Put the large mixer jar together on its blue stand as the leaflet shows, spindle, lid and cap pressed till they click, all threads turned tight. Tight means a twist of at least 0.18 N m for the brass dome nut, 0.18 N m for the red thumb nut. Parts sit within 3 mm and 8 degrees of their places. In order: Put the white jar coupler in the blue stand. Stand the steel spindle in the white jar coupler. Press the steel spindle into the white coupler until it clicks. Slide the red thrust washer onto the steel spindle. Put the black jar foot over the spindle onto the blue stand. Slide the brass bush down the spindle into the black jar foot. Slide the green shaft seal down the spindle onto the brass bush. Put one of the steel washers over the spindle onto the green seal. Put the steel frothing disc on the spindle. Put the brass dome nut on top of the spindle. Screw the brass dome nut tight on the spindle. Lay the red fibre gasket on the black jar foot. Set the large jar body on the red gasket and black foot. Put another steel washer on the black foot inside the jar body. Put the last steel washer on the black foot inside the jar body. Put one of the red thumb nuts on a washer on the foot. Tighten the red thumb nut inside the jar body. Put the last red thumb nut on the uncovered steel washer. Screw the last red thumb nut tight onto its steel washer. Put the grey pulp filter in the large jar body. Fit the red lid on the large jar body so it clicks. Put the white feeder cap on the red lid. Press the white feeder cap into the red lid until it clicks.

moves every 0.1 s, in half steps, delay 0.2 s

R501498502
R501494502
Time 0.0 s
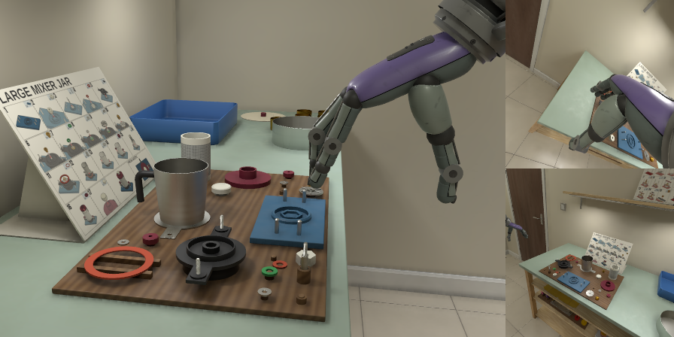C517 R529532355500600500403500525093t515490622i521603619m504605623r487605619l472601598e576492366

R501488502e499490498
R501476502e500478497
R501466502e500468497
R502458503e502460499
R502450503e500454500
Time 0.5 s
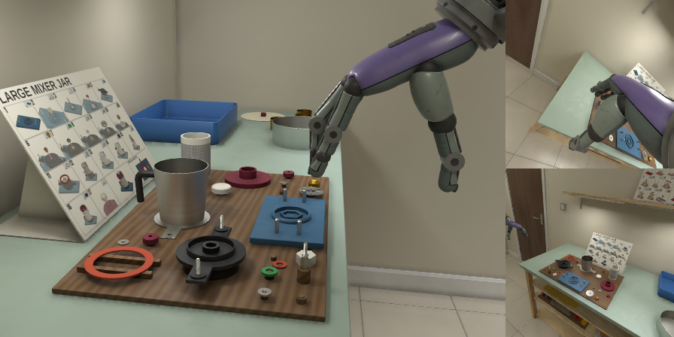C517 R529528355500600500403500525093t515490622i521603619m504605623r487605619l472601598e576489365

R501450502e499454498
R501460502e499462498
R501462502e499464498
R501458502e499460498
R501456502e499458498
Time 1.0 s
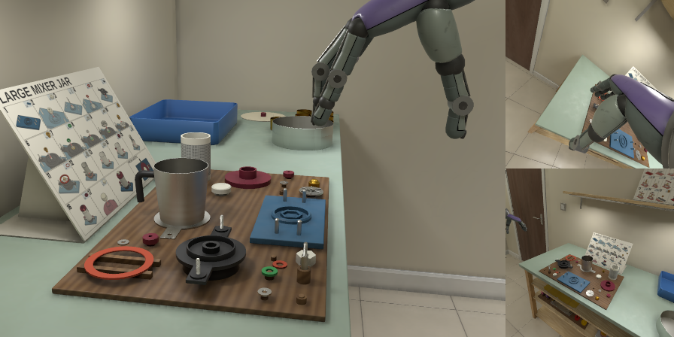C517 R529517355500600500403500525093t515490622i521603619m504605623r487605619l472601598e576478365

R501454502e500456497
R501454502e500456497
R502458503e500460500
R502458503e500460500
R501456502e499458498
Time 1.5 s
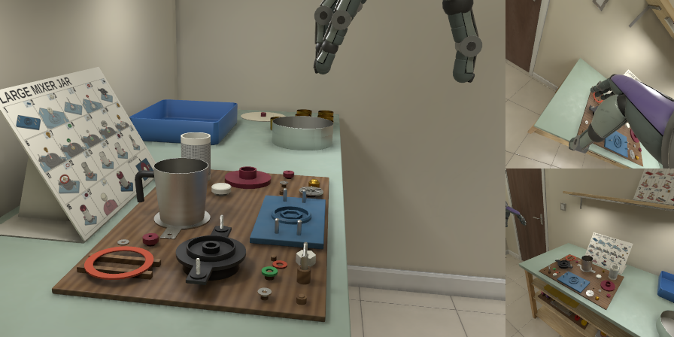C517 R529505355500600500403500525093t515490622i521603619m504605623r487605619l472601598e576466365

R501454502e499456498
R501452502e500454497
R501456502e499458498
R502456503e499458498
R502454503e502456499
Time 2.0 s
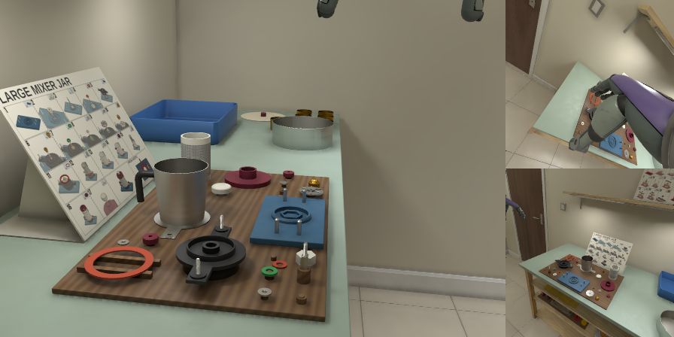C517 R529493355500600500403500525093t515490622i521603619m504605623r487605619l472601598e576454365

R501456502e499458498
R501458502e498462497
R501462502e499464498
R502472503e500474497
R502484503
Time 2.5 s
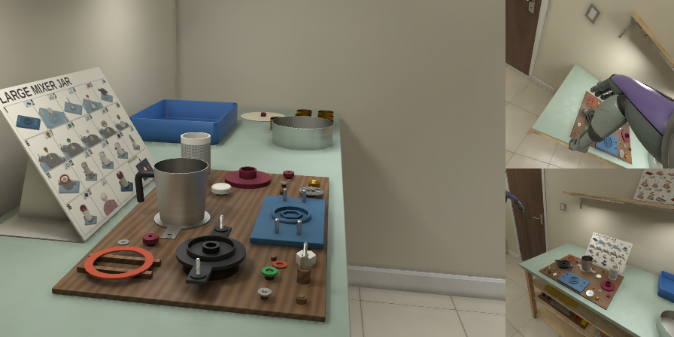C517 R529482355500600500403500525093t515490622i521603619m504605623r487605619l472601598e576443365

hold
R501496502
hold
hold
hold
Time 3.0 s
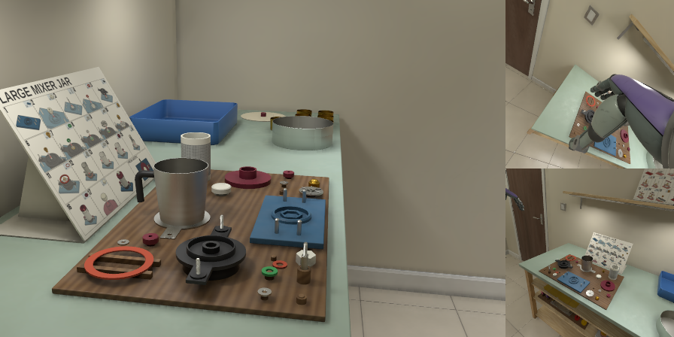C517 R529479355500600500403500525093t515490622i521603619m504605623r487605619l472601598e576439366

B502498502
B510491509
B522482519
B531475526
B532474527
B524480521
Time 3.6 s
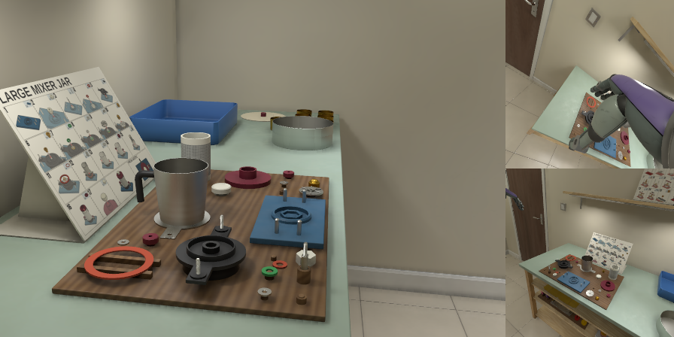C517 R529479355500600500402500522093t515490622i521603619m504605623r487605619l472601598e575439367

B512490511
hold
hold
hold
hold
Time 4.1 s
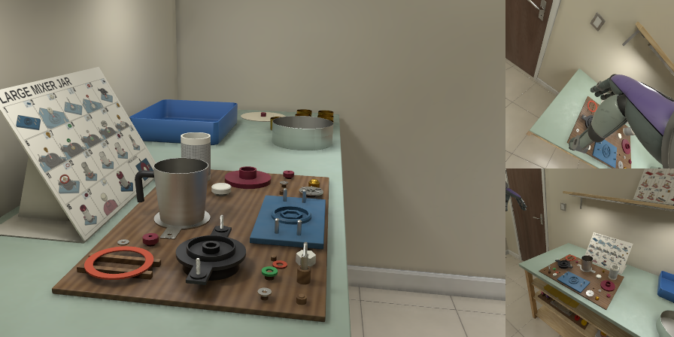C517 R526479356500600500401500516093t515490622i521603619m504605623r487605619l472601598e571439370

hold
hold
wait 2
Ri498500500m500490501r500496501
Ri497500500m500468497r500473503l501488505
Ri495500500m501444480r501445490l504462505
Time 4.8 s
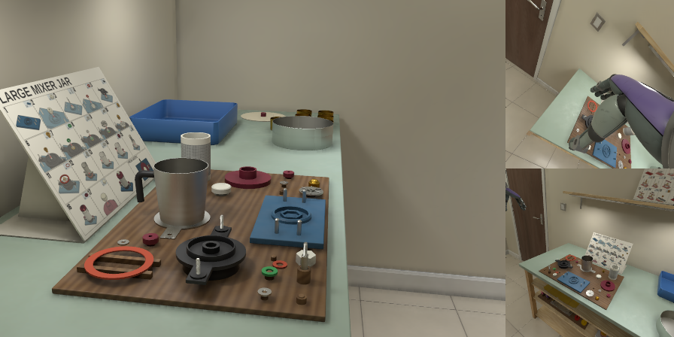C517 R526479356500600500401500516093t515490622i521603619m504605623r487605619l472601598e571439370

Rm502447469r503438468l508441489
Rm502466473r504454457l509446470
Ri499500500m501487485r502480471l507470472
Rm501494492r501495489l504489480
Rm500497493r500499497
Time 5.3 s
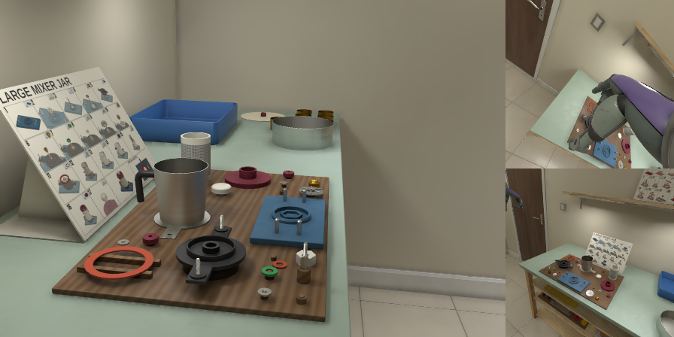C517 R526479356500600500401500516068t515490622i516603619m506542597r490538594l478543592e571439370

R501504509t500503500i500498501r500499495l502498494
R501520522500504500500t500506500i500495502m500499497
R503542540500508500500t500509500i500492502
R501568562500510500500t500511500i500490503
R501584576500514500500t500511500i499490502
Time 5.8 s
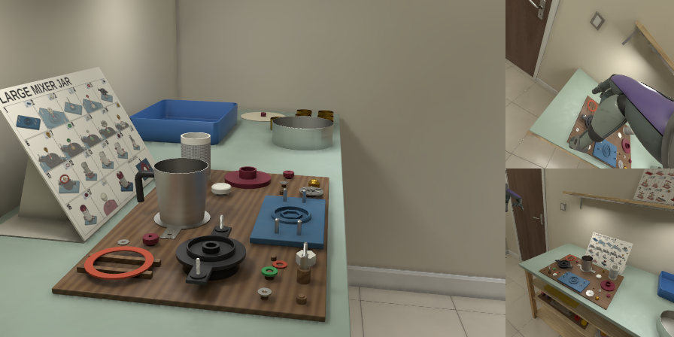C517 R526481358500600500401500517061t515493622i516601619m506537587r491532579l482532571e571441372

R499590582500516500500t500511500
R502592582500516500500t500510500i500493501
R501594585500514500500t500508500i500492501
R501592585500514500500t500506500i500489501
R502592582501516502500t500505500i500491500
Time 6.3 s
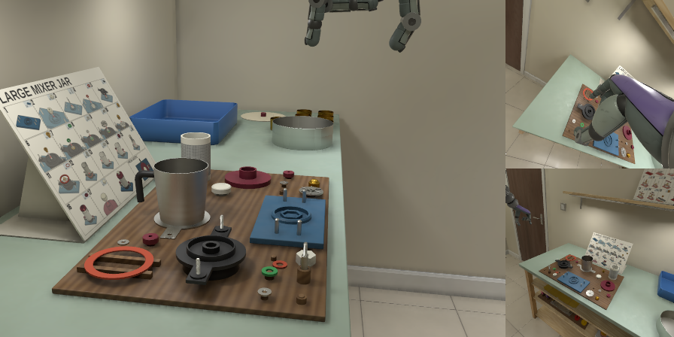C517 R526504377500600500404500529038t515509622i515588622m506536587r491531578l482532570e573461387

R502592582501516502500t500504500i500495500
R500592583500516500500t500504500i500498500
R500592583502514499500t501507499i501488499m500500499r500500498
R502592582502514499500t500496500i500499500m500501500r500500499
R502592582500516500500t500497500
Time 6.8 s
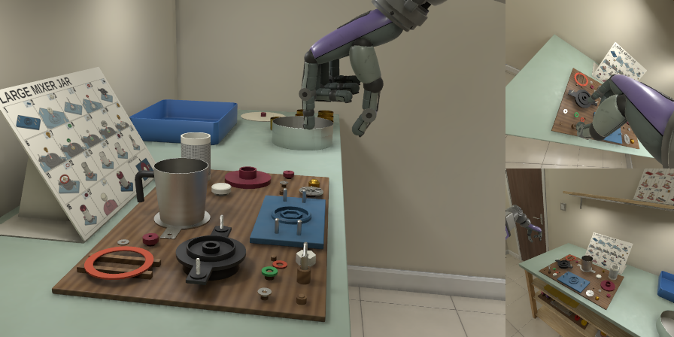C517 R525530399500600499410500543024t515517622i515577623m506536587r491531578l482532570e574483403

R502590582501516502500t499500500i500501500m500500501
R502592582501514502500t502524494i503476495m500498497r500499497l501500498
R502594578500514500500t500501500i500502500m500499500r501500500l500501501
R499598574500514500500t500497501i499507501
R500600567503512501500t499489502i498515501r500500501
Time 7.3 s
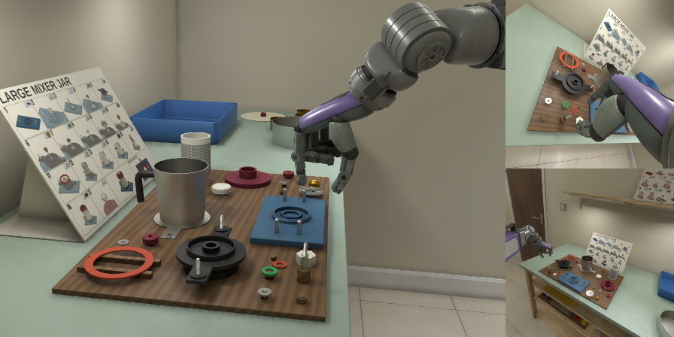C517 R525556422500600500416500554014t515523621i516568622m506536586r491531578l482532570e574504419

R501592553503510501500i499506500
R501574534500506500500
R503548517500504500500
R501520506
hold
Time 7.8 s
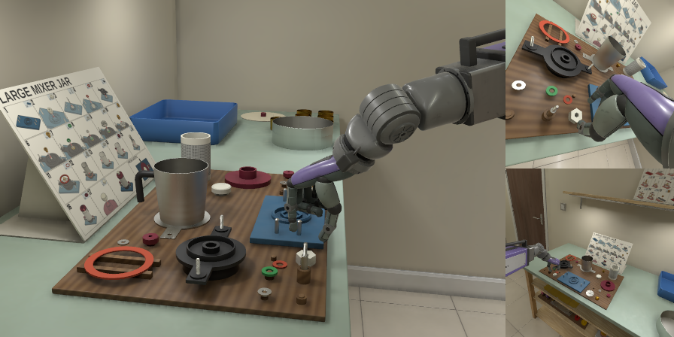C517 R525581437500600500422500562022t515519622i515576623m506536587r491531578l481533571e573525429

hold
hold
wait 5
R502498503
R502496503
hold
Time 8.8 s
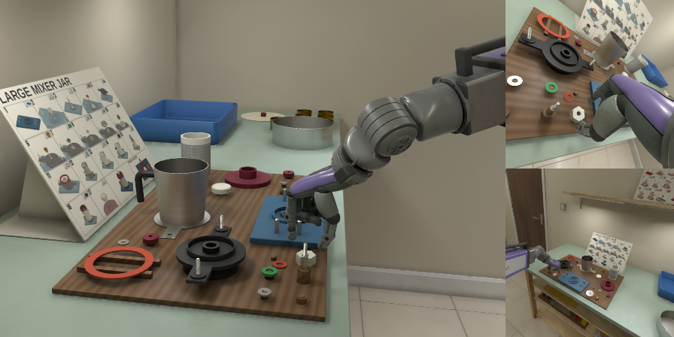C517 R525584438500600500423500563022t515519622i515576623m506536587r491531578l481533571e573527429

hold
R501512497
R500524496t500502500i500499500
R500528496t500505500i500496500
R500524500
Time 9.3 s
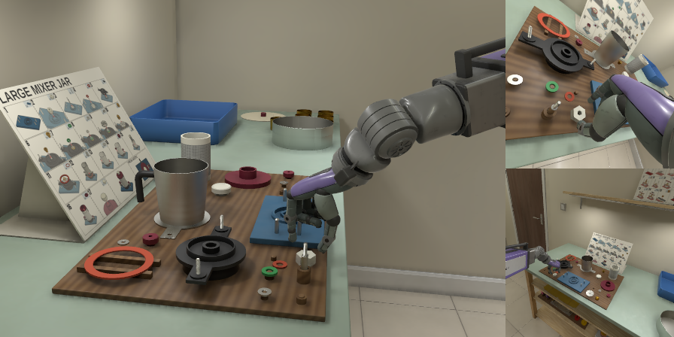C517 R525586437500600500423500563022t515519622i515576623m506536587r491531578l481533571e573528429

R501514502t500504500i500496500
R502504503t500503500i500496500
Rt500503500
Rt500503500i500496500
Rt500504500i500496500
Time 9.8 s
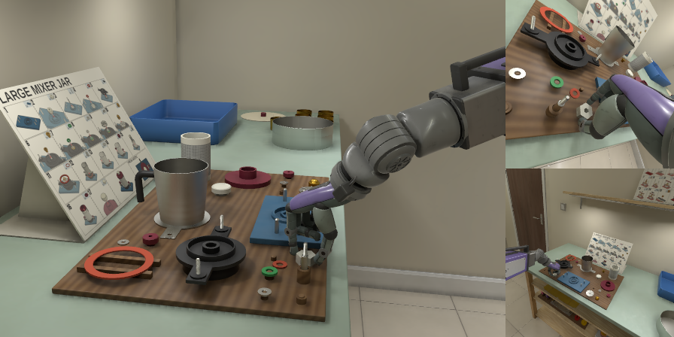C517 R525590437500600500423500563013t515525622i516571623m506536587r491531578l481533571e572532428

Rt500504500i500496499
Rt500499500i500499500
Rt500505498i500493499m500500499r500500498l501500499
Rt501511497i501488498m500499496r500499496l501499497
Rt501515495i502484496m500498496l502499496
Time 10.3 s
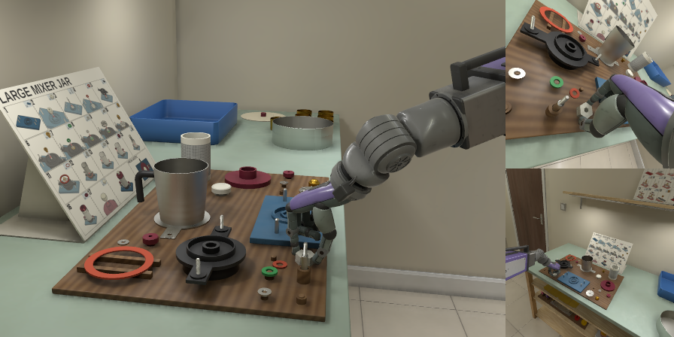C517 R525590437500600500423500563010t515527622i515568623m506536587r491531578l481533571e572532429

R501496502i502485497m500498496r500499496l502499496
R502480503t501515495m500498496r500499496l502500496
R501460509m500498496r500499496l501499496
R500440528i502485497m501499496r500499496l501499496
R499430549i502486497m501499496r500499496l501499496
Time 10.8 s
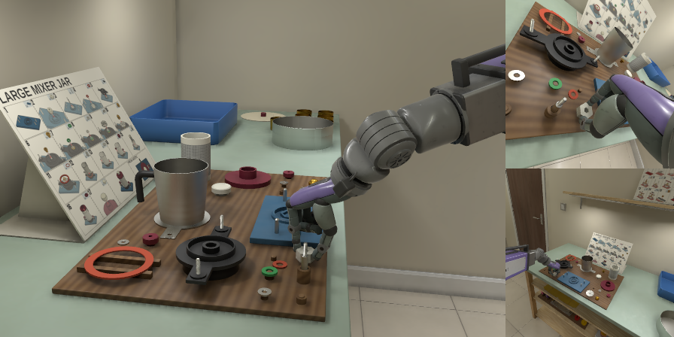C517 R525589437500600500423500563007t515528621i515566623m506534582r492530574l483531565e572531429

R496438576m500499496r500499496l501500496
R495458598m500499496r500499496
R494478608m500499496r500499496l500500498
R495494610m500500496r500500496l500500498
R496514604
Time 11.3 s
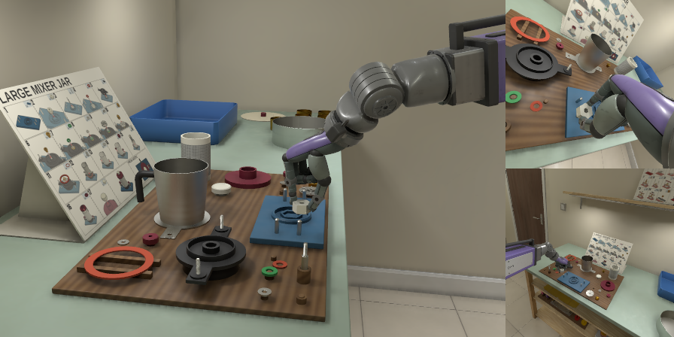C517 R524573456500600500422500563006t515527621i515565623m507532575r492528568l484531559e572519442

R497528590
R498536557m500501498r500500497
R500536528
R501522509
R501506502
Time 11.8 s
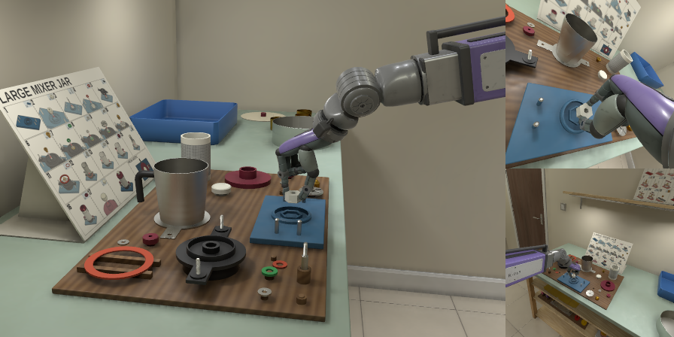C517 R523579478500600500422500563006t515527621i515565623m507533571r492528565l483531556e571522461

hold
hold
hold
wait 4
R500510500500502500500
R500520500
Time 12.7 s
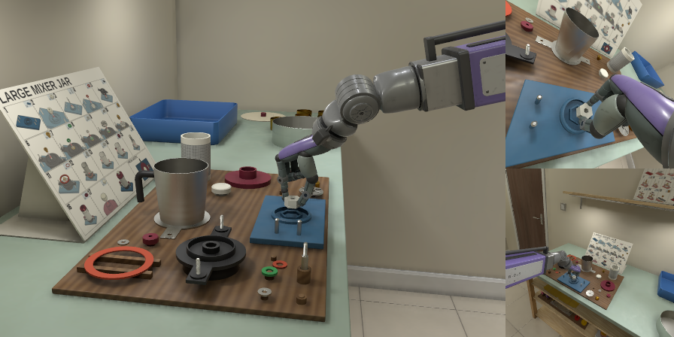C517 R522581478500600500423500563006t515527621i515565623m507533570r492528564l483531556e571525462

R500522500500502500500
R500518500
R500512500
hold
hold
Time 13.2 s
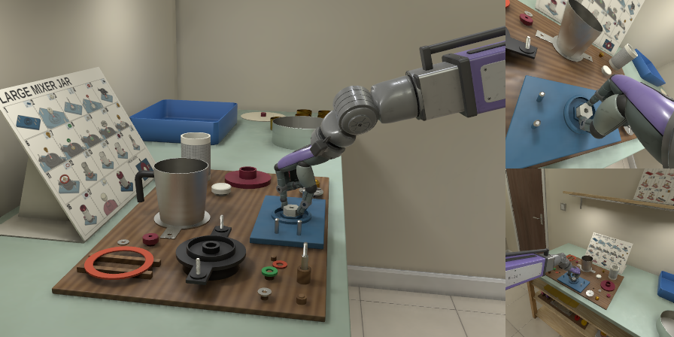C517 R522586478500600500423500564006t515527621i515565623m507533570r492528564l483531556e570529461

hold
Rt501512497i501490498
R501498502498498501500t500504499i500497499r500500499
Rt500499500i500501500r500500499
Rr499500500
Ri500501500r499500500
Rt500499500i500501500r500500499
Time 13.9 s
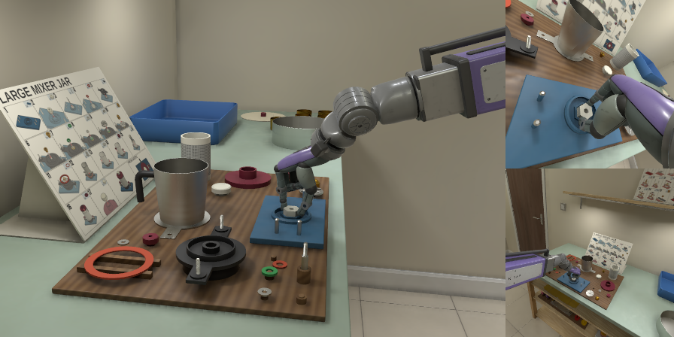C517 R522587478500600500423500564008t515526622i515566623m507533570r492528564l483531556e570529462

Rt500497500i500503500r500500499
Rt500495500i499507500m500500504r500500503l500500503
Ri500506500m500501506l500500508
Rt500499500i500503500m499502511r500502509l500500507
R502496499t500501500m499502507l499501509
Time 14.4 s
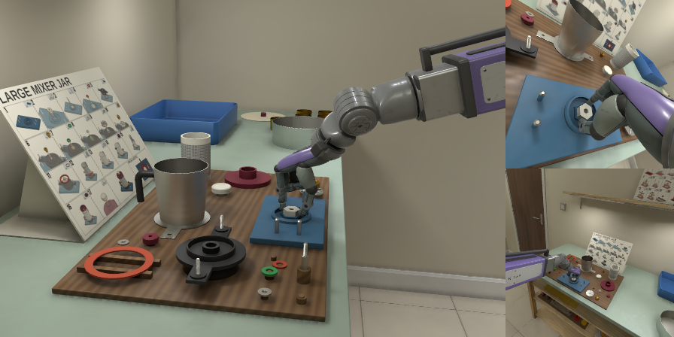C517 R522587478500600500423500564015t515522622i515571623m507533572r492528567l483530558e570529462

R503482489500498500500m500503505r500501505
R503468473500496500500t500502500i500498500m500502507r499502505l500502507
R502462441500492500500t500505500i500494500
R501460411500488500500
R503464394500486500500t500504500
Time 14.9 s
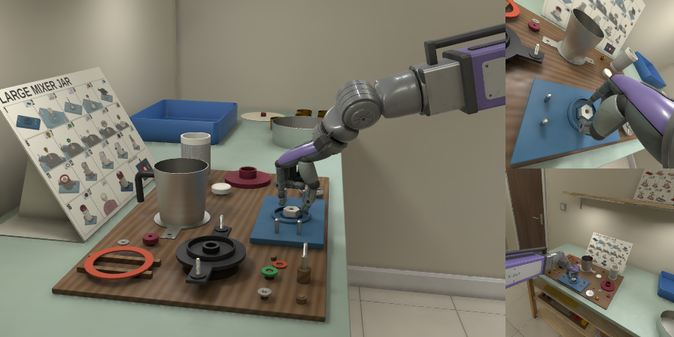C517 R522582473500600500422500562016t515523622i515572623m506536584r492531577l482532569e571526460

R503470387500484500500t500501500i500499500
R503476387500484500500t501504499i501494499m500500499r500499498l500500499
R502478385497484499500t500500501i500499500m499500500r500500499l500501500
R502480388497484499500t500501500i500499500m499500500
R503486394498484501500t500505499i500495499m500499499r500500499l501500500
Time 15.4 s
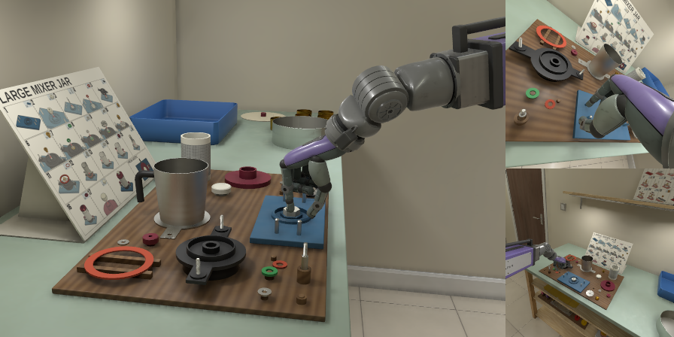C517 R523574444500600501414499551007t515528621i516564622m506536586r491531578l482532570e573520439

R502496420498488501500t500501500i500501500m501500500r500499500l501500501
R501504446497492499500r500499500
R501504474
hold
Rr500500499
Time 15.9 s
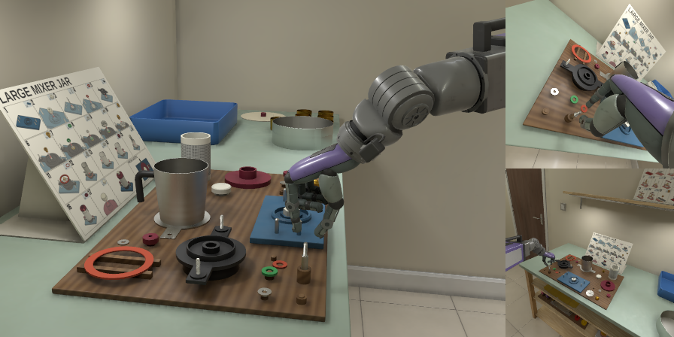C517 R523573421500600500409500541006t515529622i516565622m507536586r491531578l482532570e574518422

R502498503500500500500
hold
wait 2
R499514503
R500530504
R502538503
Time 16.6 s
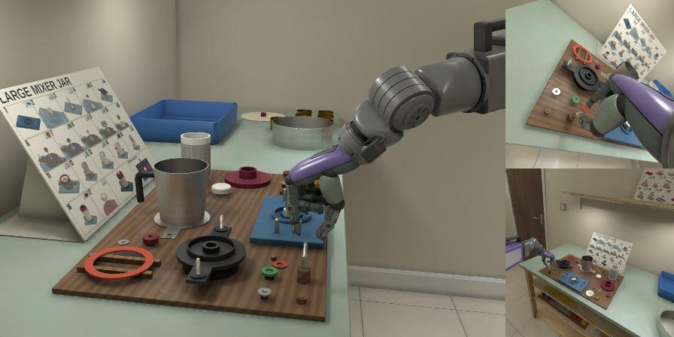C517 R523573421500600500409500541007t515529622i515566623m507536586r491531578l482532570e574518421

R502538503
R501536502
R501528502
R501514502
R501502502
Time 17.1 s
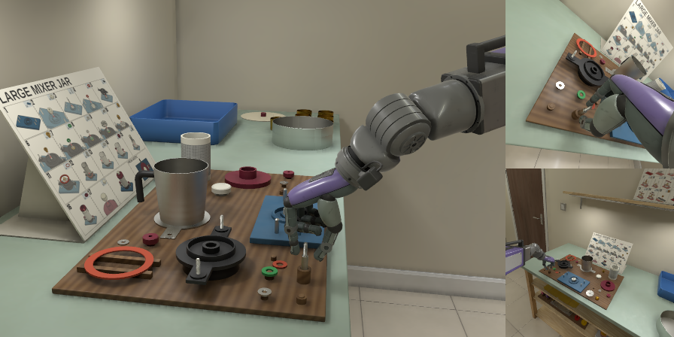C517 R523582422500600500409500541007t515529622i515566623m507536586r491531578l482532570e573526422

hold
Rt500504500
Rt500505500i500498500
Rt500505500
Rt500505500
Rt500504500i500497500
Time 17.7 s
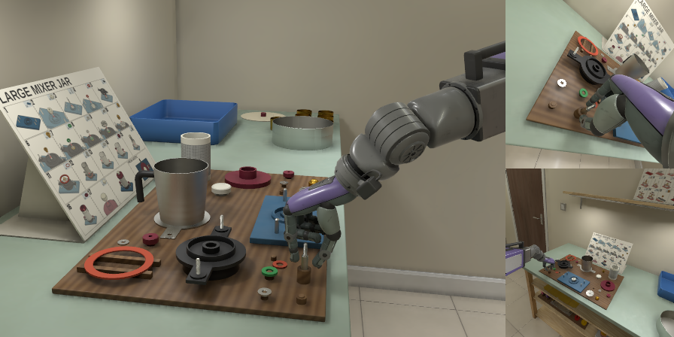C517 R523585422500600500409500541004t515532622i516566623m507536586r491531578l482532570e573528422

Rt500504500i501495499
Rt500504500
Rt500504500i501496499
Rt500501499i499504501
Rt501505497i500499500m500499498r500500497l501500499
